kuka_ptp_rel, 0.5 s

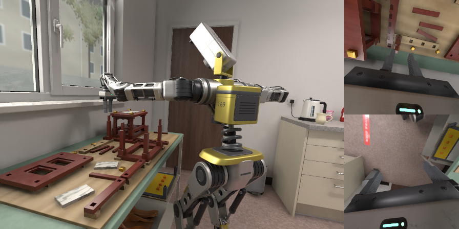R joints 101 87 -83 129 -78 103 -125, 300 -340 245, 0 0 -100, 20 98 0, 110. L joints 79 55 -52 52 67 -108 43, 501 517 224, -1 0 -100, -79 62 0, 34. Torso joints 381. Base. Camera -620 567 357, 90 -41 -13, -40 -91 5

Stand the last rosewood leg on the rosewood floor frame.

R: PTP_REL {A1 -0.03, A2 -0.02, A3 -0.02, A4 -0.07, A5 -0.03, A6 -0.02, A7 -0.05}
L: PTP_REL {A1 0.54, A2 -2.61, A3 -0.49, A4 -2.78, A5 -1.03, A6 1.00, A7 -0.11}
